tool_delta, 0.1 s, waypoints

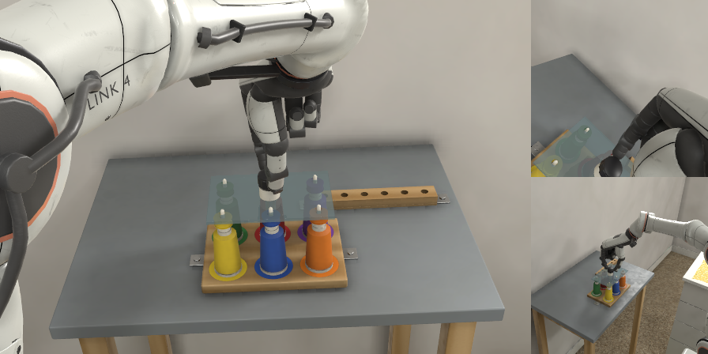R -16 471 726, -1 100 0, -21 0 98, 14, tips 20 42 177, 22 92 179, 10 63 99, -14 59 88, -31 58 79. Camera 627, -3 55 83, 100 5 0

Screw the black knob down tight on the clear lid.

R500500501500500500503t489499500i512500500m500500499r500500499l500500500
